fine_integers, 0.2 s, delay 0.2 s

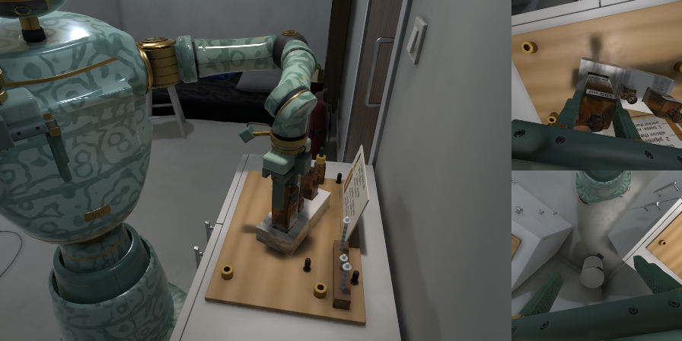R 390 -131 314, 0 0 -100, 0 100 0, 110. L 473 294 131, 0 0 -100, -27 96 0, 44. Base. Camera 881 -142 600, -62 54 -56, 66 76 0
39033,-13140,31351,0,-31399,-3,11000,47300,29386,13068,4299,-31097,37,4363,0,0,0

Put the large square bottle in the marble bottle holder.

39028,-13148,31348,2,-31406,0,11000,47166,29283,12759,4325,-31068,74,3348,0,-5,0
